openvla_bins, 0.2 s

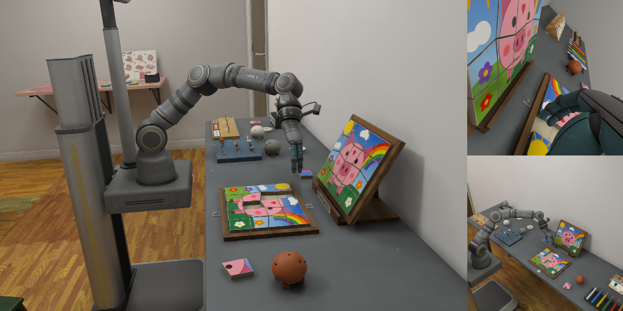R 166 22 952, 7 94 33, -11 33 -94, 59, tips 13 3 105, 20 75 106, 5 75 105. Base. Camera 420, -5 -94 -33

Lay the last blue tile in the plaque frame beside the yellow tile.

143 124 159 128 128 128 186 128 128 128 128 128 128 128 128 128 128 128 128
